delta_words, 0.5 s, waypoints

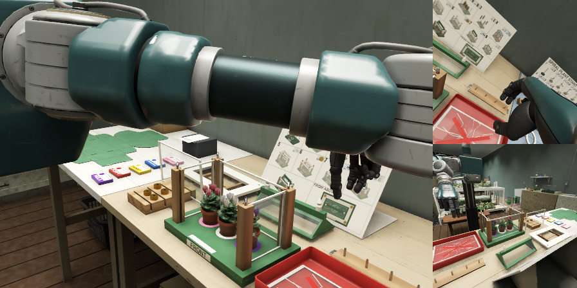R 265 315 701, 1 100 0, 78 -1 63, 40, tips 15 19 124, 24 74 125, 6 74 125, -10 40 66, -21 39 60. Base. Camera 565, 0 30 95, 100 -1 0

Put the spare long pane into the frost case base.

R left 3 up 1 away 3 tipaway 0 open 1t500500500i500500500m500500500r499500500l501500500 B499623499
